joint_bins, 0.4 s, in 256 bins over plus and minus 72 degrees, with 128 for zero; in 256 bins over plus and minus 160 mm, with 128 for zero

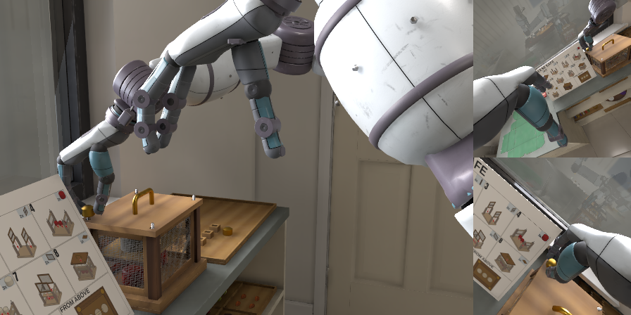R joints 134 4 -106 76 76 -63 69, 836 226 196, -3 0 -100, 98 18 -3, 17, tips 20 39 153, 33 77 155, 9 77 155. L joints 11 79 65 121 90 -103 19, 459 547 410, 0 1 -100, -100 2 0, 119, tips 21 14 152, 30 -130 154, 6 -130 154. Torso joints 428. Base. Camera 230 1171 543, 30 -93 -23, -95 -31 0

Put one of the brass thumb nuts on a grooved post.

128 124 127 125 127 119 143 5 128 128 128 128 128 128 128 128 128 128 128 128 128 128 128 128 255 128 128 128 128 128 128 128 128 128 128 128 128 128
